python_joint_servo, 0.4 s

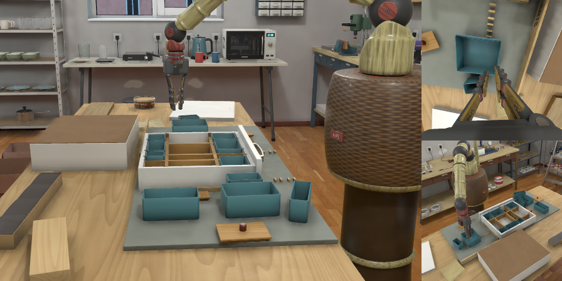R joints 50 55 21 52 1 52 47, 528 -582 134, 0 2 -100, 99 -13 0, 16. Torso joints 364. Base. Camera 1141 1201 509, -38 -89 -27, -92 39 0
arm.servo_j([0.870, 0.959, 0.367, 0.904, 0.017, 0.915, 0.824])
arm.gripper.move(0.016)
torso.move(0.364)
base.move(0.000, 0.000, 0.000)

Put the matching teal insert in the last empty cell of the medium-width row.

arm.servo_j([0.946, 1.086, 0.309, 0.784, 0.006, 0.959, 0.710])
